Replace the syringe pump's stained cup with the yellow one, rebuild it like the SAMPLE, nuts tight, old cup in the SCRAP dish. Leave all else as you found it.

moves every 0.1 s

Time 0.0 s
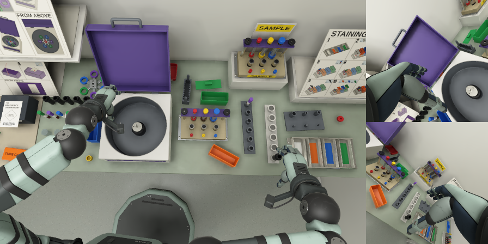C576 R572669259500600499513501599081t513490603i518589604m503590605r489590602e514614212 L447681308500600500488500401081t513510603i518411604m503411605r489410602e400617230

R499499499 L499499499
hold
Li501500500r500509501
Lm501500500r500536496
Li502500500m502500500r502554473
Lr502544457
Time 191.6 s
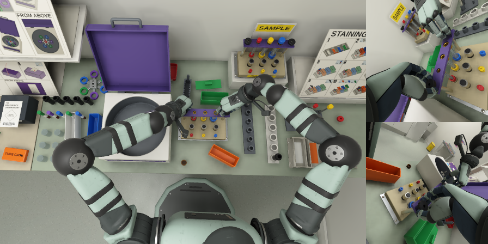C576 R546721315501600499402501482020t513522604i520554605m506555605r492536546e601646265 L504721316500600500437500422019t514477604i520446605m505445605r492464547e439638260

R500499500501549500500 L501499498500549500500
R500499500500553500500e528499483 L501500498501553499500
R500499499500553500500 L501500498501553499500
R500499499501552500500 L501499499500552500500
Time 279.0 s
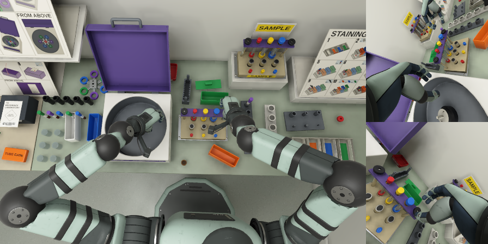C576 R543705310498600501496499600033t513517605i520562606m505562606r492534555e590621245 L478703298500600499443499418035t513485604i520437605m505437606r492466555e413640234

R540484473499489499500 L538483487495474506500e550457516
R536486476500489499500 L543488478494468509500e569451515
R532490476500491499500e545512475 L539497472495464510500e578459515
R530494474499493499500e548521479 L532507470497462510500e582469511
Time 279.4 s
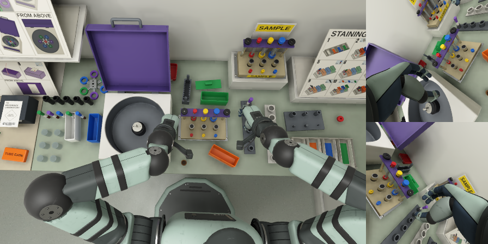C576 R559700299499600501480499598033t513517605i520562606m505562606r492534555e611623233 L495698290491599489485488402035t513485604i520437605m505437606r492466555e440621241

R525497476499496500500e543524483 L525514471499462509500e582479506
R519498482500498500500e531521489 L519518474502462508500e577490504
R510498489e517514495 L514522477504461506500e571498501
R503498496 L509524479506461505500
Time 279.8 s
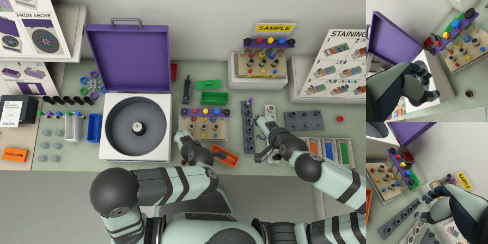C576 R568699292499600500476500597033t513517605i520562606m505562606r492534555e625631227 L505706278487598484541491409035t513485604i520437605m505437606r492466555e474616242

L504525482507462504500
L502527484507462502500
L500528487508462501500
L499528488508462500500
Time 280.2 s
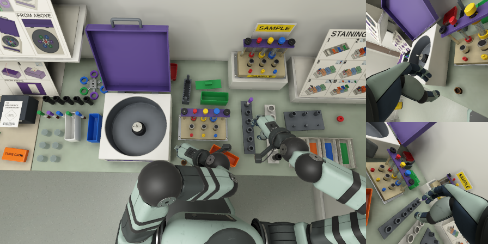C576 R568699292499600500476500597033t513517605i520562606m505562606r492534555e625632227 L506718272491599488584501446035t513485604i520437605m505437606r492466555e493623248

L497529489508462499500
L494532491508462498500
L492536493507464498500
L491538496506466498500
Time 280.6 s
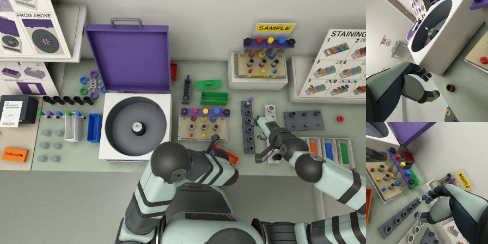C576 R568699292499600500476500597033t513517605i520562606m505562606r492534555e625631227 L505732268498600496600502500035t513485604i520437605m505437606r492466555e495635260

L493535497504474498500
L496526498502485499500
L498515499501494500500
L499506499
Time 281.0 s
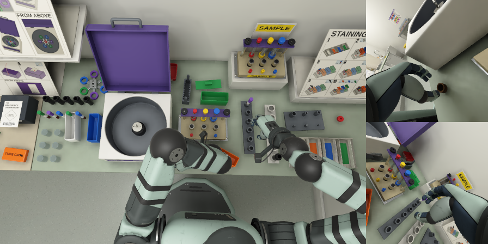C576 R568699292499600500476500597033t513517605i520562606m505562606r492534555e625632227 L503744268499600499597501526035t513485604i520437605m505437606r492466555e494645269

R499499498
hold
hold
hold
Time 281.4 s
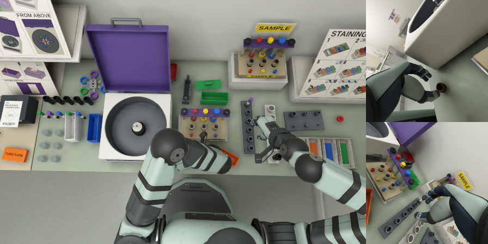C576 R568699292499600500476500597033t513517605i520562606m505562606r492534555e625631227 L503745268499600499597501526035t513485604i520437605m505437606r492466555e494645269

hold
R498499499
R497499499
hold
hold
